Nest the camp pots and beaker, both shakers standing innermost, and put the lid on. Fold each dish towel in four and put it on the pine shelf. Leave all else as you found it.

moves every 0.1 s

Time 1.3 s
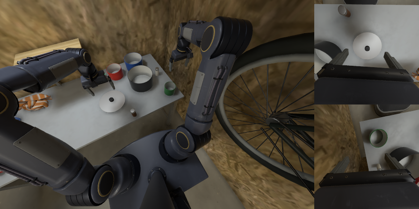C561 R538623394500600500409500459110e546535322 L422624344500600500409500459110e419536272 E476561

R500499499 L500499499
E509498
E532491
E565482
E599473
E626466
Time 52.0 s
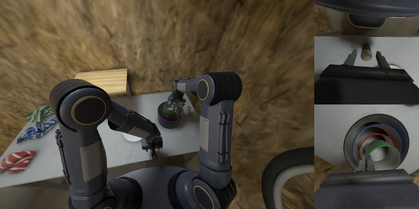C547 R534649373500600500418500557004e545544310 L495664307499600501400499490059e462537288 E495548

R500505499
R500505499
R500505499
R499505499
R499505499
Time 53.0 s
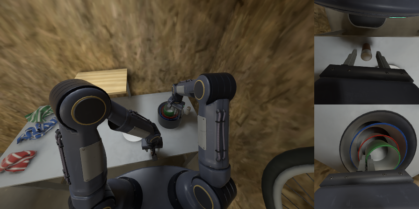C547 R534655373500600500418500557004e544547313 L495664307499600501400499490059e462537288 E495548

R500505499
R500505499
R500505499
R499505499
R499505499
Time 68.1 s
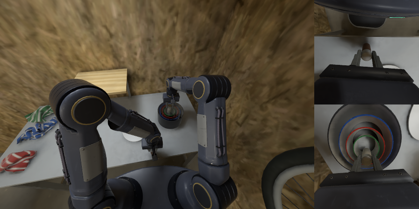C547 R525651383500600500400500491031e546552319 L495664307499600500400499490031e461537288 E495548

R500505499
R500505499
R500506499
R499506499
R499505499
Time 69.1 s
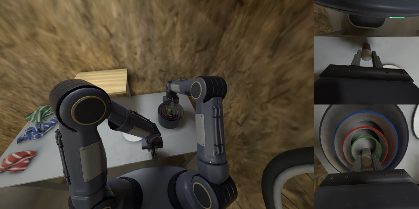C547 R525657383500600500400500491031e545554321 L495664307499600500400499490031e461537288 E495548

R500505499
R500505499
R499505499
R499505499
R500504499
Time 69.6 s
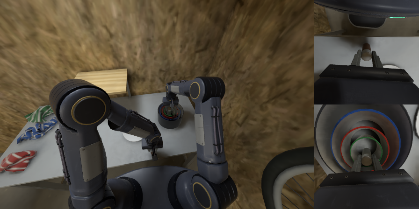C547 R525660383500600500400500491031e545556322 L495664307499600500400499490031e462537288 E495548

R500499499
hold
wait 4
R500499499500500500510
R500499499500500500506
hold
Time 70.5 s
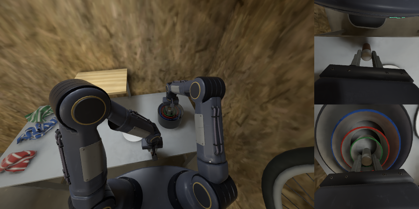C547 R525660383500600500400500491035e545555322 L495664307499600500400499490031e461537288 E495548

hold
hold
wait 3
R500497500 L500497499
R500494500 L500494499
R499488499 L500488499
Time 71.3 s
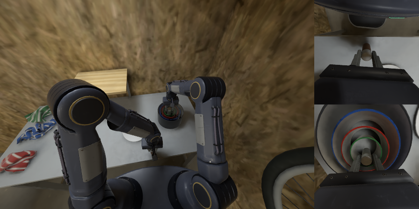C547 R525659383500600500400500491037e545555322 L495663307499600500400499490031e461536287 E495548

R499483498 L500482499
R500476498 L500477499
R502472497 L499477499
R505466495 L500477499
R509462493500500499503 L500476499
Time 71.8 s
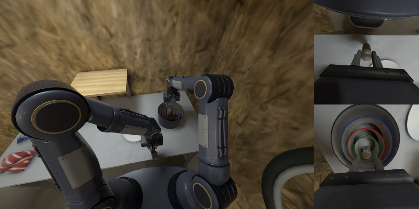C547 R526646382500600500400500491037e547550317 L495652307499600500400499490031e453532281 E495548

R517465489 L500476499
R524473486500500500506 L500476499
R534483483 L500477499
R540489482500499500510 L500476499500500499500
R544492480 L500476499
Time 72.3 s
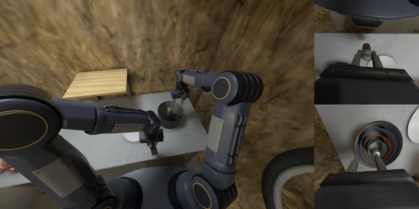C547 R540634376500600501400500490047e557541306 L495640307500600500400500491031e446530274 E495548

R543493480500500500504 L500477500
R545493479 L501478503
R544493480499500500504 L504482507
R544492480 L508488516
R544493480500500499504 L512493525
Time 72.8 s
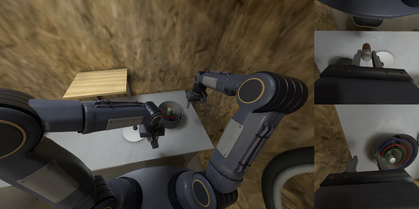C547 R563631366500600500401500490055e568537296 L497630311500600500400500490031e443529271 E495548

R542493481 L514497532
R539494482 L516499535
R528495486 L517500535
R517497491 L517500534
R507498496 L516499535
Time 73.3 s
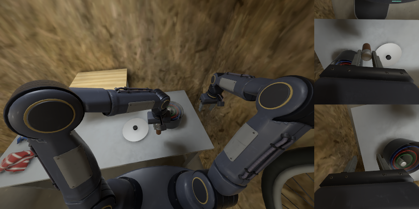C547 R580629359500600500401500490059e573535288 L505630328500600500400500490031e452533283 E495548

R502498498 L516499536
L516499536
R499499499 L517500535
L517499535
L516499535
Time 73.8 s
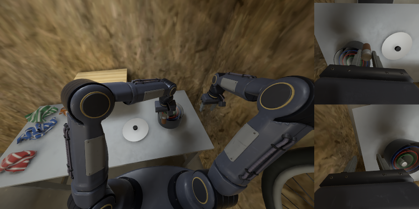C547 R580628359501600500401501490059e574535288 L513630346500600500400500490031e462541295 E495548

L516499535
L516500535
L516500534
L516500535
L515502532
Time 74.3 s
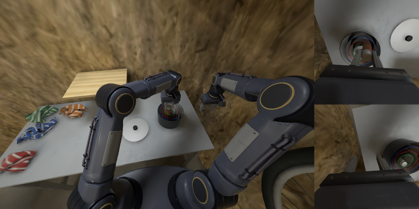C547 R580628358501600500401501490059e574535288 L522630365500600500400500490031e472553307 E495548

L512506527
L508512518
L504516509
L501515503
L499510500
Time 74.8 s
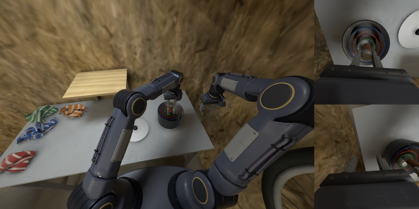C547 R580628358501600500401501490059e573535288 L526636374500600500400500490031e478563312 E495548

L499505499
hold
hold
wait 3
L498498498
hold
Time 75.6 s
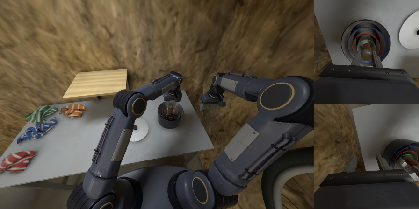C547 R580628358501600500401501490059e573535288 L526637374500600500400500490031e478564313 E495548

hold
hold
L499500499
L499502499
L499504499
L499505499
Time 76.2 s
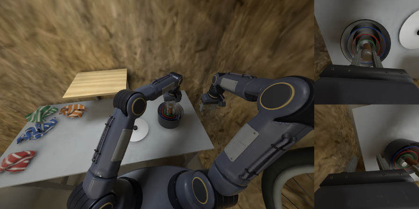C547 R580628358501600500401501490059e573535288 L526638374500600500400500490031e478564313 E495548

L499505499
L499505499
L499505499
L499505499
L499505499
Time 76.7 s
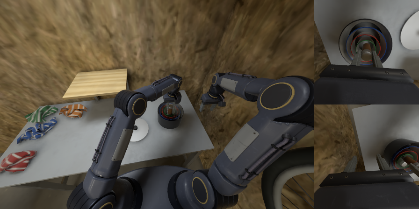C547 R580628358501600500401501490059e573535288 L526642374500600500400500490031e478565313 E495548

L500505499
L500505499500500500500
L499505499
L499505499
L499505499
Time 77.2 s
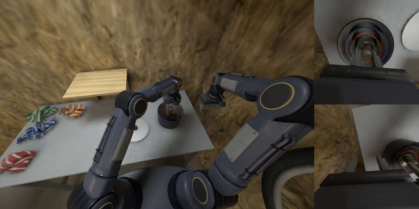C547 R580628358501600500401501490059e574535288 L526645374500600500400500490031e478566314 E495548

L499505498
L499505499
L499505499
L499505499
L499505499
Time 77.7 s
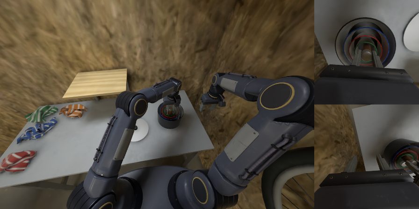C547 R580628358501600500401501490059e573535288 L526648374500600500400500490031e479567315 E495548

L499505499
L499505499
L499505498
L499505498
L499505499
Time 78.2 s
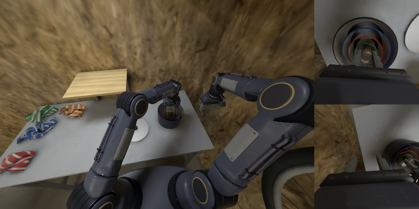C547 R580628358501600500401501490059e573535288 L526651374500600500400500490031e479568315 E495548

L499505499
L499505499
L499505499
L499505499
L499505499
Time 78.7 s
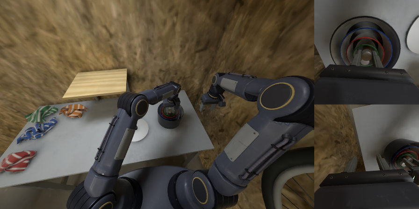C547 R580628358501600500401501490059e573535288 L526654374500600500400500490031e479569316 E495548

L499505499
L499505499
L499505499
L499505499
L500505498
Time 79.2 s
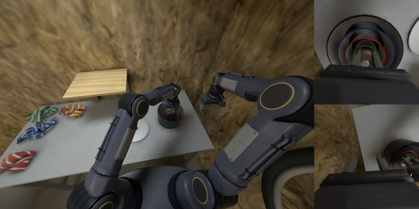C547 R580628358501600500401501490059e573535288 L526657374500600500400500490031e479570316 E495548

L500505498
L500505499
L499505499
L499505499
L499505499
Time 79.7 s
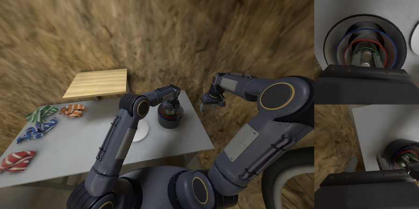C547 R580628358501600500401501490059e574535288 L526660374500600500400500490031e480571317 E495548

L499499499
hold
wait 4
L499499499500500500510
L499499499500500500506
hold
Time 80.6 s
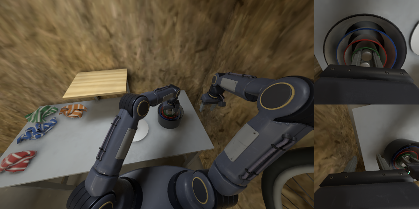C547 R580628358501600500401501490059e573535288 L526659374500600500400500490031e480571317 E495548

hold
hold
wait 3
L499497499
L499494499
L499488499
